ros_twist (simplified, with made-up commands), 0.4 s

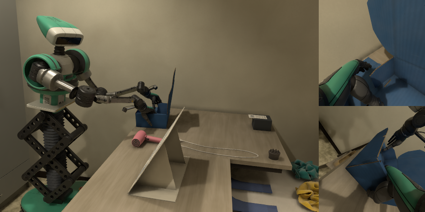R 592 108 827, 46 5 -89, -9 100 1, 7, tips 14 34 124, 21 57 124, 4 56 125, -12 57 122, -28 58 109. L 579 397 858, 33 4 -94, -26 -96 -13, 96, tips 15 12 123, 21 -106 124, 4 -106 125, -13 -107 122, -28 -103 103. Base. Camera 985 -1706 1462, -18 95 -27, 98 19 3

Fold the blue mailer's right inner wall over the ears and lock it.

right_twist: {linear: {x: 0.000, y: 0.001, z: -0.008}, angular: {x: 0.00, y: 0.00, z: 0.00}}
right_gripper: {position: 0.000}
right_thumb: {thumb_x: 0.000, thumb_y: 0.000, thumb_z: 0.000}
right_index: {index_x: 0.000, index_y: 0.000, index_z: 0.000}
right_middle: {middle_x: 0.000, middle_y: 0.000, middle_z: 0.000}
right_ring: {ring_x: 0.000, ring_y: 0.000, ring_z: 0.000}
right_little: {little_x: 0.000, little_y: 0.000, little_z: 0.000}
left_twist: {linear: {x: 0.000, y: 0.000, z: 0.000}, angular: {x: 0.00, y: 0.00, z: 0.00}}
left_gripper: {position: 0.096}
left_thumb: {thumb_x: 0.000, thumb_y: 0.000, thumb_z: 0.000}
left_index: {index_x: 0.000, index_y: 0.000, index_z: 0.000}
left_middle: {middle_x: 0.000, middle_y: 0.000, middle_z: 0.000}
left_ring: {ring_x: 0.000, ring_y: 0.000, ring_z: 0.000}
left_little: {little_x: 0.000, little_y: 0.000, little_z: 0.000}
cmd_vel: {linear: {x: 0.000, y: 0.000}, angular: {z: 0.000}}
